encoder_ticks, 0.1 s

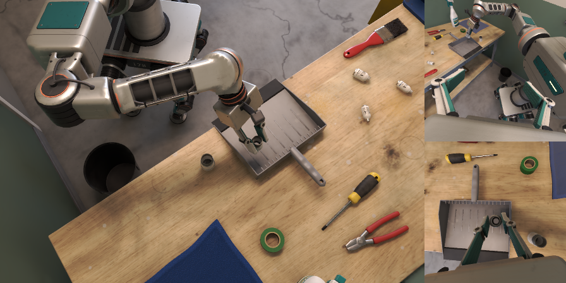R joints -15 102 28 110 -129 91 32, 557 -588 97, 39 -24 -89, -51 -86 1, 32. L joints 93 29 -36 98 -93 114 -61, 450 63 361, -25 -78 -57, -95 30 1, 144. Torso joints 217. Camera 540 -928 1038, -10 32 -94, 98 18 -4
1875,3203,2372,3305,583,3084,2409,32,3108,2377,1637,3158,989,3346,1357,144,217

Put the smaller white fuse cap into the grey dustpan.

1792,3236,2387,3337,617,2969,2465,0,3108,2377,1637,3158,989,3345,1357,144,217
